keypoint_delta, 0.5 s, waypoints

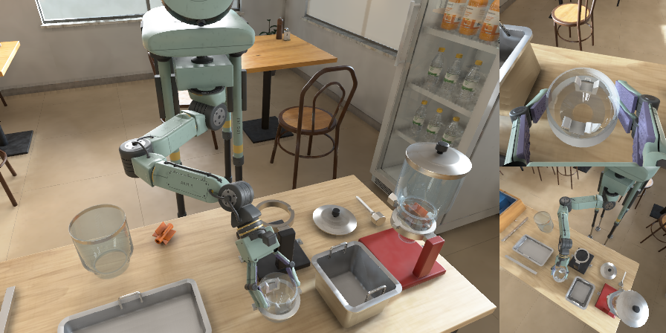R 76 700 494, 42 66 -62, -83 0 -56, 89. Camera 1554, 1 57 82, 100 -1 0

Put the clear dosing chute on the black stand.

R501359540492500494508501504
